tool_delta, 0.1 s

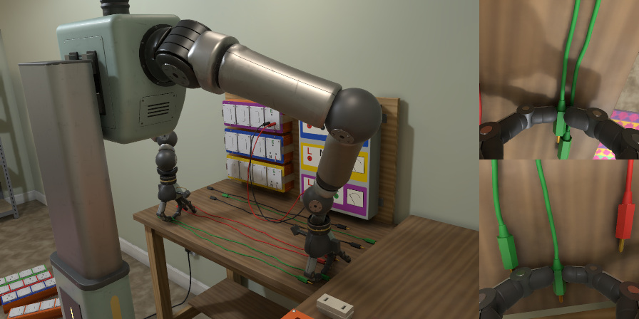R 185 623 958, 5 100 7, 70 -9 71, 6, tips 0 -14 129, 23 100 132, 0 10 131, -23 100 132. L -290 621 1386, -1 100 0, -62 -1 -79, 5, tips 0 14 129, 23 -95 135, 0 -9 131, -23 -95 135. Base. Camera 626, -2 28 96, 100 6 0

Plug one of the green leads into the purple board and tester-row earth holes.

R500500500500500500494t500502499i500498501m500496498r500499501 L499501501499500500495t500489493i500504503m500519488r500503502
